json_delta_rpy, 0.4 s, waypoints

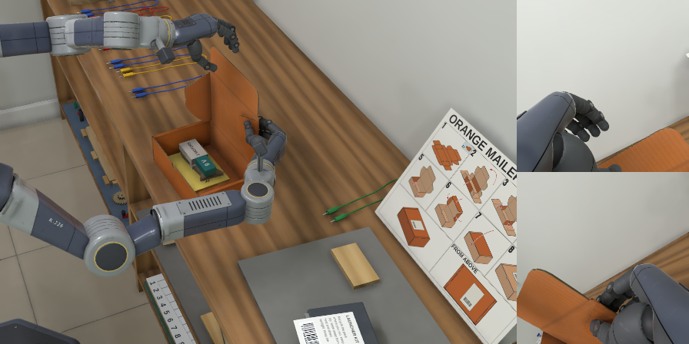R 693 -55 1004, -12 99 1, 99 12 0, 1, tips 16 38 123, 22 54 125, 5 55 124, -12 57 120, -27 56 108. L 645 4 1153, 56 4 -82, -82 -12 -56, 44, tips 15 -18 124, 21 -76 125, 4 -76 125, -12 -77 121, -28 -79 109. Base. Camera 165 -1164 1925, 34 68 -65, 91 -41 4

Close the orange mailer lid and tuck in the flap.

{"right": {"position": {"x": -2.6, "y": 0.4, "z": 0.8}, "rotation": {"roll": -0.1, "pitch": 0.0, "yaw": 0.0}, "grip": 0.00, "thumb": {"thumb_x": 3.6, "thumb_y": 31.2, "thumb_z": -16.1}, "index": {"index_x": -2.6, "index_y": -21.0, "index_z": -11.0}, "middle": {"middle_x": -0.6, "middle_y": -13.0, "middle_z": -7.9}, "ring": {"ring_x": 0.0, "ring_y": -1.2, "ring_z": -0.5}, "little": {"little_x": 0.0, "little_y": -0.7, "little_z": -0.2}}, "left": {"position": {"x": -1.8, "y": 1.3, "z": 0.9}, "rotation": {"roll": 0.0, "pitch": 0.0, "yaw": -0.1}, "grip": 0.46, "thumb": {"thumb_x": 0.1, "thumb_y": 0.2, "thumb_z": 0.0}, "index": {"index_x": 0.0, "index_y": 0.5, "index_z": 0.3}, "middle": {"middle_x": 0.0, "middle_y": -0.2, "middle_z": 0.0}, "ring": {"ring_x": 0.0, "ring_y": -0.4, "ring_z": 0.0}, "little": {"little_x": -0.1, "little_y": 0.2, "little_z": 0.0}}}
